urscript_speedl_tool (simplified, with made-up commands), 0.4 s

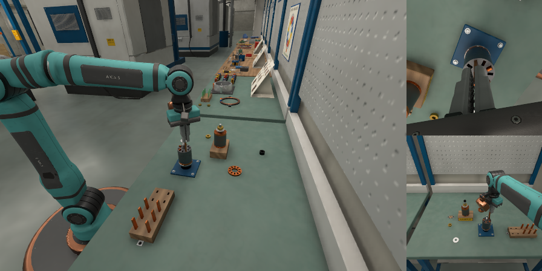R -80 377 597, -1 100 1, -92 0 -39, 4. Camera 555, -2 52 85, 100 3 0

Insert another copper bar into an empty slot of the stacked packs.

speedl(in_tool([0.002, -0.001, 0.094, 0.00, 0.00, 0.00]), a=5)
rq_move(255)
